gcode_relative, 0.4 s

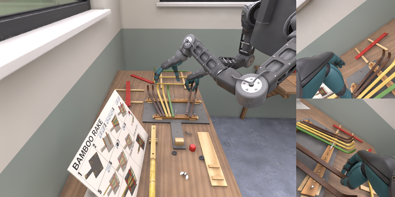R 367 -123 57, 0 -3 -100, 97 -23 1, 8, tips 15 36 124, 24 59 125, 6 59 125, -10 43 56. L 548 60 220, 0 0 -100, -100 0 0, 96, tips 15 12 123, 21 -106 124, 4 -106 125, -13 -107 122. Base. Camera 623 936 650, 3 -84 -54, -100 -3 0

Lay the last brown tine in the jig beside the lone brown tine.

T1 G91 G1 X0.5 Y0.2 Z-16.1 A0.0 B0.0 C0.8 S0.0
